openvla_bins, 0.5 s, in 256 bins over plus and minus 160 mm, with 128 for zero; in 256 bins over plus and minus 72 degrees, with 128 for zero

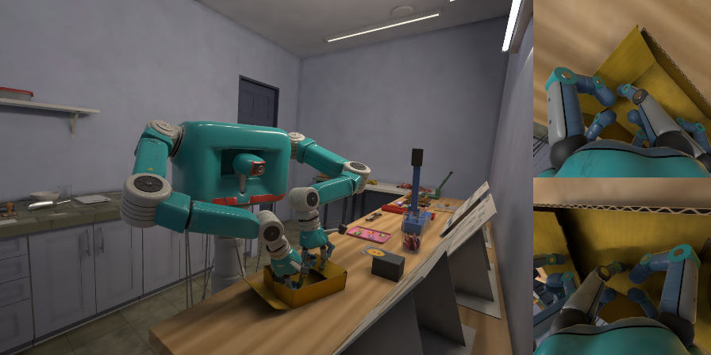R 87 303 716, 40 83 38, -90 29 32, 6, tips 0 -1 123, 20 0 91, 0 19 91, -20 0 91. L 160 267 751, 26 96 12, 49 -3 -87, 6, tips 0 0 123, 19 0 91, 0 -20 91, -19 0 91. Base. Camera 399, 5 -99 -13

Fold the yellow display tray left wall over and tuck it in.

128 128 128 128 128 128 21 128 129 128 128 128 128 128 128 128 128 128 128 132 136 131 143 126 123 18 128 129 129 128 128 128 128 128 128 128 128 128 128 128 128
